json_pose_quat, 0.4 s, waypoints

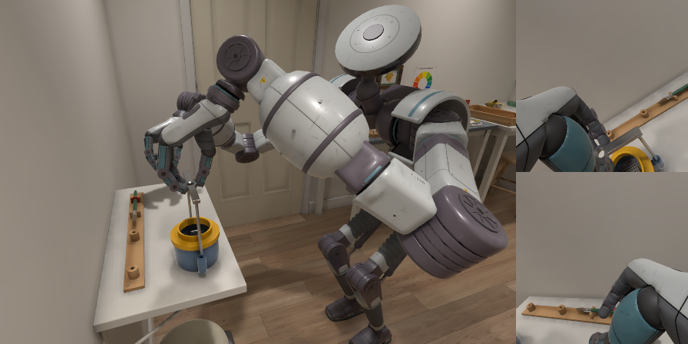R 828 -72 1000, 6 71 -70, 100 -4 4, 12, tips 21 35 153, 23 81 155, 9 54 93. L 798 221 1078, -1 1 -100, -100 3 1, 15, tips 22 -40 153, 30 -76 154, 6 -77 155. Base. Camera 878 785 1352, -34 -84 -42, -93 38 1
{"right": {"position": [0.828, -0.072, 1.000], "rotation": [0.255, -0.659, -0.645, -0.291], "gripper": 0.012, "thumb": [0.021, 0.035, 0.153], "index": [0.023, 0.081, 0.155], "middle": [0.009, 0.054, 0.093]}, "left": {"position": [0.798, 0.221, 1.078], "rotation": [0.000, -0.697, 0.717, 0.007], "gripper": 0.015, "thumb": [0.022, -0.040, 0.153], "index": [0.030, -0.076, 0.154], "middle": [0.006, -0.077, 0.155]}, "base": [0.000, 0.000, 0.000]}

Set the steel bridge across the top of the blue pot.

{"right": {"position": [0.888, -0.131, 0.970], "rotation": [0.241, -0.655, -0.646, -0.309], "index": [0.023, 0.082, 0.155]}, "left": {"position": [0.799, 0.221, 1.066], "rotation": [0.004, -0.697, 0.717, 0.009], "gripper": 0.001, "thumb": [0.023, -0.053, 0.149], "index": [0.030, -0.068, 0.152], "middle": [0.006, -0.070, 0.152]}}
